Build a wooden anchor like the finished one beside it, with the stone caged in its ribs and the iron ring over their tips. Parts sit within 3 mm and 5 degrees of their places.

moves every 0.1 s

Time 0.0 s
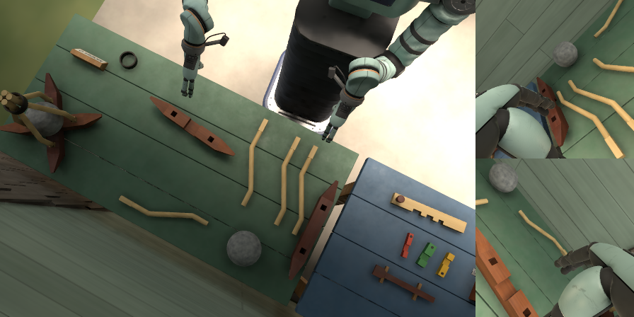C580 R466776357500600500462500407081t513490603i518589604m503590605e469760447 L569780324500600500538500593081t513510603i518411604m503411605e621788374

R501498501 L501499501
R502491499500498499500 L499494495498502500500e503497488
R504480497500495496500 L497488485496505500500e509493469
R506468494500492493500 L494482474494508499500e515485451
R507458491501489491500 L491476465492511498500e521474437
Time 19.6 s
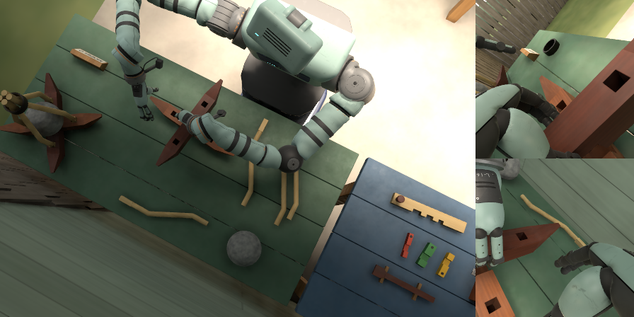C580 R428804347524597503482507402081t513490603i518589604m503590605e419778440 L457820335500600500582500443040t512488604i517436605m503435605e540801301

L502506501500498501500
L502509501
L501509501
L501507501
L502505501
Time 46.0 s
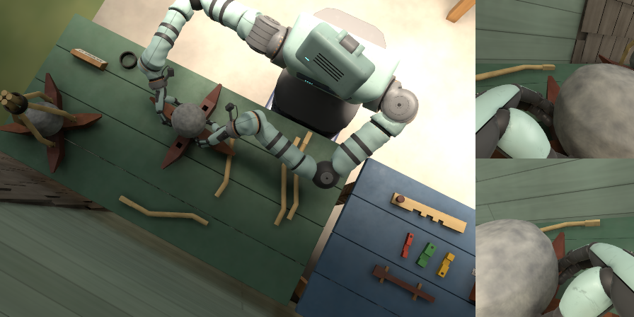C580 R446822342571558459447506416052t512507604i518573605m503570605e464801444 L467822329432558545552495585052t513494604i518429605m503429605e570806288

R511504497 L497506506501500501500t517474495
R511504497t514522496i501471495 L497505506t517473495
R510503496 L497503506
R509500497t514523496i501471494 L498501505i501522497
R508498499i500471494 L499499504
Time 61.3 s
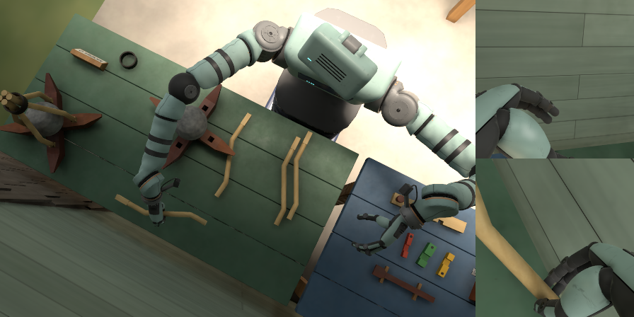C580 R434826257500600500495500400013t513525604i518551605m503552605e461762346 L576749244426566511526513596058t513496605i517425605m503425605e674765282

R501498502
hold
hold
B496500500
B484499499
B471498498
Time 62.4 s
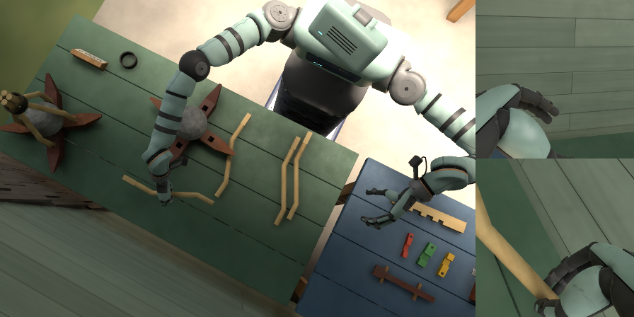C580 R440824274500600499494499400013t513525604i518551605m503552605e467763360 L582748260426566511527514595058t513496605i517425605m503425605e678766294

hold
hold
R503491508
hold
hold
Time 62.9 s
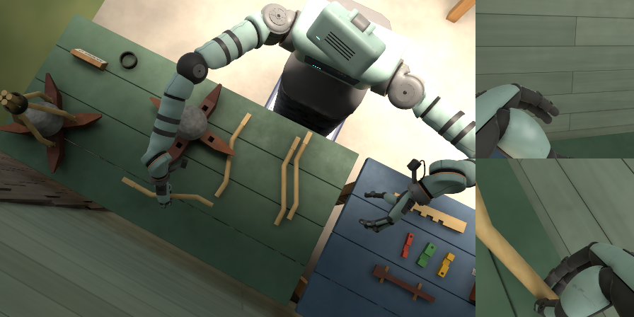C580 R439825272500600500494500400013t513525604i518551605m503552605e466761360 L581749258426566511527514595058t513496605i517425605m503425605e679765295

hold
hold
R504490510498501496500
R508481518497501492500
R510473523495501489500
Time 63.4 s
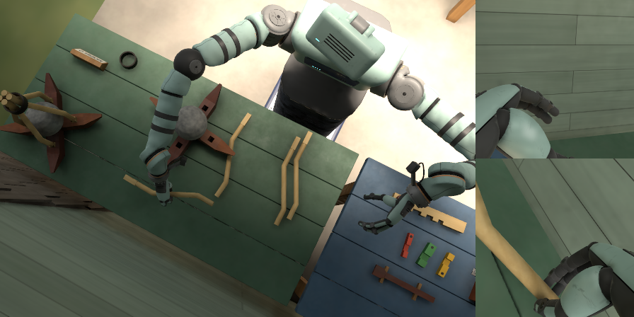C580 R441823275506600498493498400013t513525604i518551605m503552605e464758365 L581749257426566512527513595058t513496605i517425605m503425605e679765295

R512468524494502486500
R513465524494502484500
R512463524495502483500
R511462523495502483500
R510464521494502483500
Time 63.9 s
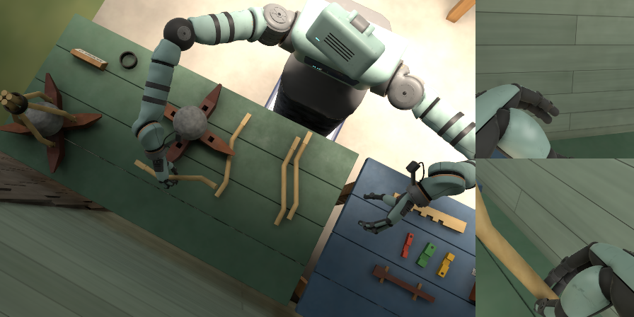C580 R447806286531594487488491401013t513525604i518551605m503552605e458751384 L581749257426566512527513595058t513496605i517425605m503425605e679766295

R509467520494503483500
R507469519495504483500
R505473517495504484500
R504477515495504484500
R503481514495504484500
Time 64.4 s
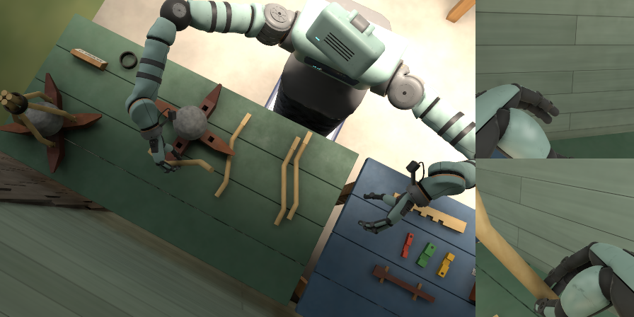C580 R452790295557579475477485404013t513525604i518551605m503552605e455751399 L581749258426566512527513595058t513496605i517425605m503425605e679766295

R503483513495505484500
R502486512495505484500
R500489512495505484500
R499491512495506484500 L501499501
R499493512495506484500
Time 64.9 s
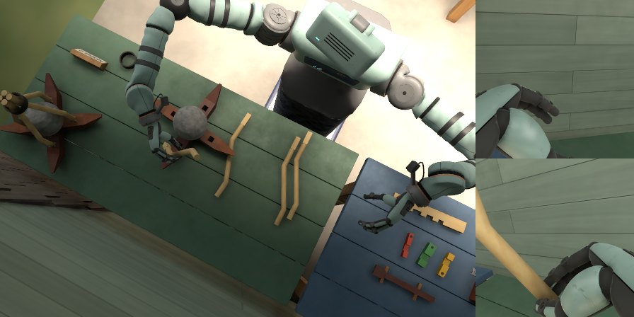C580 R453782302575552460461486409013t513525604i518551605m503552605e454755409 L581749258426566512527513595058t513496605i517425605m503425605e679766295

R499493511495505485500
R499494511495505487500
R499501509496503490500t502510497i499493497m501495498
R500506508498501494500
R501504505499500497500
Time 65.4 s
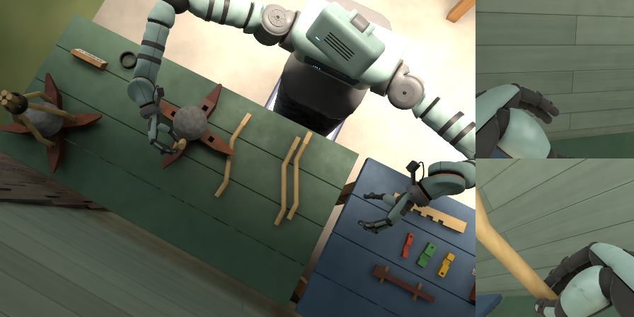C580 R452781306581533451452488413013t513525604i518551605m504551605e454758416 L581749258426566511527513595058t513496605i517425605m503425605e679766294

hold
hold
R501504500500499502500
R500510500501499504500
R500512500501499504500
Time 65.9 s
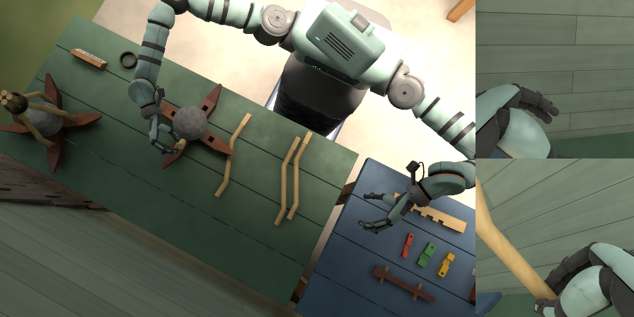C580 R452784307581534452453488412013t514525604i517550605m504551605e453759415 L581749258426566511527513595058t513496605i517425605m503425605e679766294

R500511500501499504500
R501509500
R501508500
R502505500
R502502499
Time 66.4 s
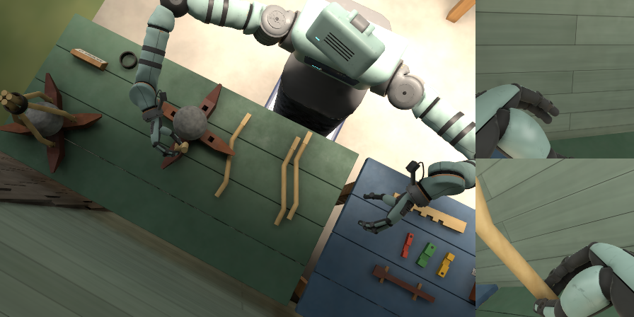C580 R452790306580537453454487412013t514525604i517550605m504551605e453760414 L581749258426566511527513595058t513496605i517425605m503425605e679766295

R502500497
R502499497
R501497503496500499500
R499496510491500498500
R497495517487499498500
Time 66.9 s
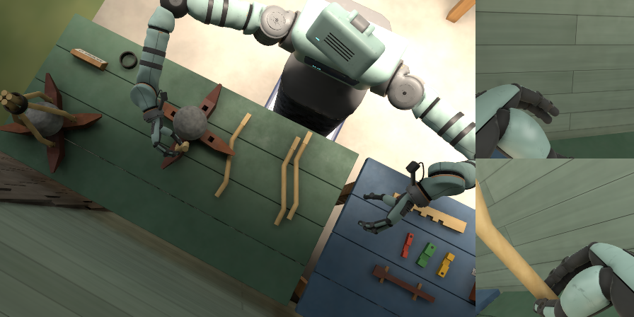C580 R452790306581534452454484413013t514525604i517550605m504551605e453761414 L581749257426566512527513595058t513496605i517425605m503425605e679766294

R495496522485499497500
R495498523484500497500
R496499524484500497500t500511497i500494499m499497499
R497501523485500497500
R497502521487500497500
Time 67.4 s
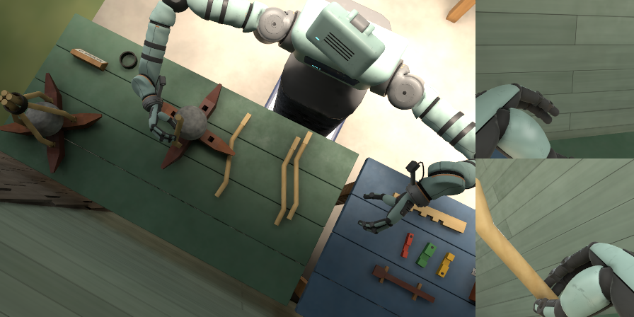C580 R449789319582512444453460421013t514525604i518551605m503551605e453764420 L581749258426566511527513595058t513496605i517425605m503425605e679766294

R498502515492500498500
R499502509496500499500
R500500505
hold
hold
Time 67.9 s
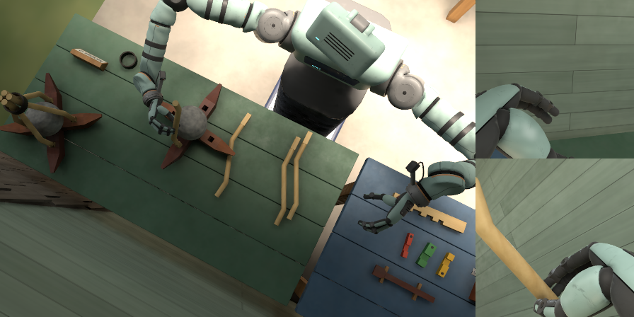C580 R448790323582506443452455425013t513525604i518551606m503551605e453765421 L581749258426566511527513595058t513496605i517425605m503425605e679766294

hold
hold
R501504501499500500500
R501510502
R501513502
R501514501
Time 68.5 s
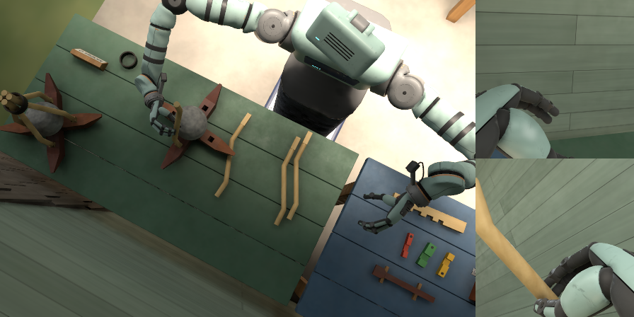C580 R448795324582505443451454425013t513525604i518551606m503551605e452767420 L581749258426566511527513595058t513496605i517425605m503425605e679766294

R501511501
R500506501t500508498i499495498
R501502501t500503499i500498499m500499499
Rt500499500i500501500m500501500
Rt500499500i500501500m500502500
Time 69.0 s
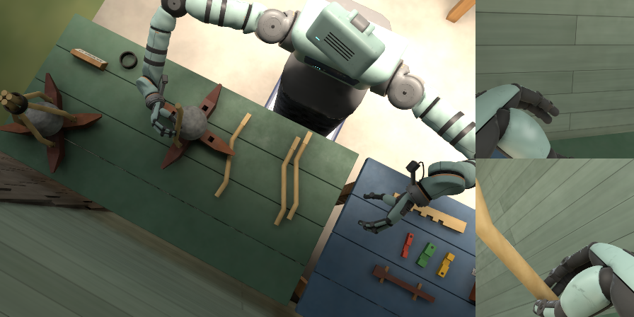C580 R448798324582505443452454425015t513524604i518551605m503551605e452769418 L581749258426566511527513595058t513496605i517425605m503425605e679766294

Rt500498500i500502500m500502500
Rt500498500i500503500m500503500
Rt500495500i500507500m500506500
Ri500506500
hold
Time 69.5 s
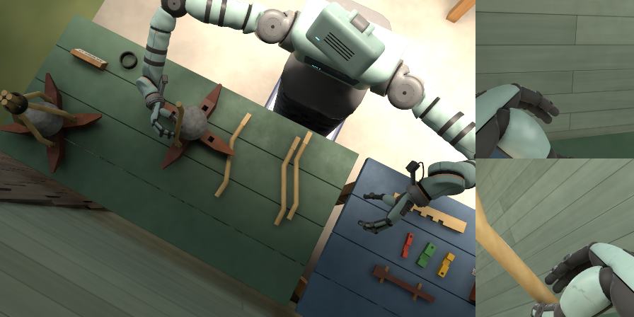C580 R448799324582506443452454425027t513519605i518558605m503558605e452769418 L581749258426566511527513595058t513496605i517425605m503425605e679766294

Rt500499500
Rt500501500
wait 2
R489496505 L498502503498504498500t500495500i500505500m500506500
R478492508499501500500e500499496 L495506504496508496500t500489500i500511500m500511500
R477483509499502500500e501495499 L492508506494511495500t500488500i500512500m500512500
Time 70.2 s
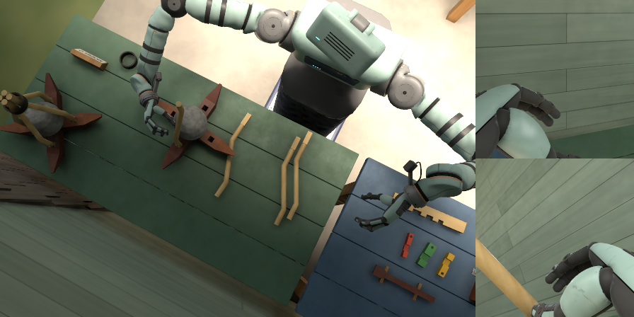C580 R442796326582505442451454426027t513520605i518559605m503559605e452768418 L579751259430570514535516592045t513490605i517432605m503432605e677767293

R481473510500503499500 L490509507493513494500t500497500i500504500m500504500
R487461510499506498500 L490509508492515493500t500492499i500505500m500503500
R492451509498509497500 L491510508492516493500t499500500i500503500m500502500
R494447510499511497500 L492511508492515493500t500497500i500504500m500504500
R494446511499511497500 L493513507492515493500t500493499i500506499
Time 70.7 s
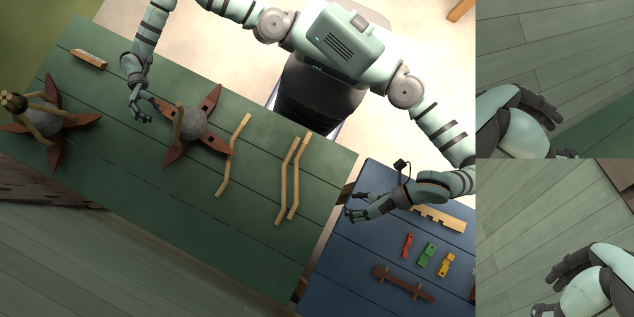C580 R435773330572501431438455435027t513520605i518559605m503559605e457761429 L574758263445581521562522575033t513484605i517439605m503439605e671772287

R493447513497512496500 L493516507492515493500t501480495i500513497m500506498
R492450517496511496500 L492519507492515493500t500498500i500502500m500501500
R495455524494504497500 L493522506492515493500t500505501i500496501m500499501
R498459528492496499500 L494525506492515493500
R499466522493494500500 L495528506492515493500
